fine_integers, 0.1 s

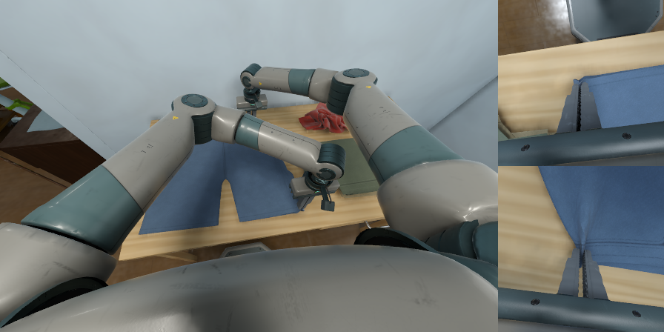R 736 -117 833, 3 0 -100, 0 100 0, 7. L 299 -233 848, -6 0 -100, 0 100 0, 2. Base. Head -9 57. Camera 125 -13 1435, 53 -8 -84, -15 -99 0
73619,-11694,83285,32,31099,-22,683,29899,-23263,84781,18,-30834,51,236,0,0,0,-1515,10006

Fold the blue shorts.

73714,-11074,84952,33,30838,66,755,30167,-22157,87882,21,-30120,5,0,-18,0,2,-1512,10004
